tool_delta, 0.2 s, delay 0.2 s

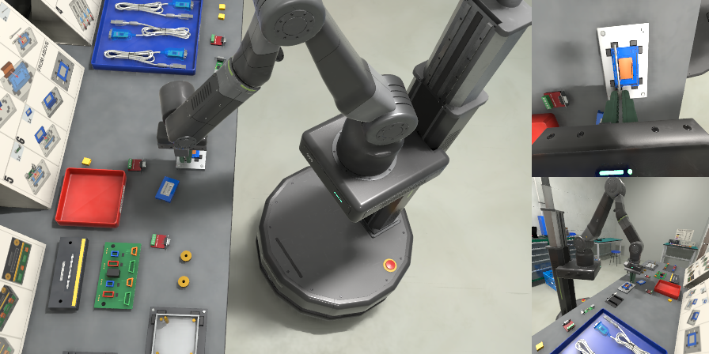R -114 1122 638, 0 100 0, 100 0 -2, 5. Base. Camera 1162, 7 88 46, 100 -7 0

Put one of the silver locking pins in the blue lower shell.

R500500504500500500495 B500500500
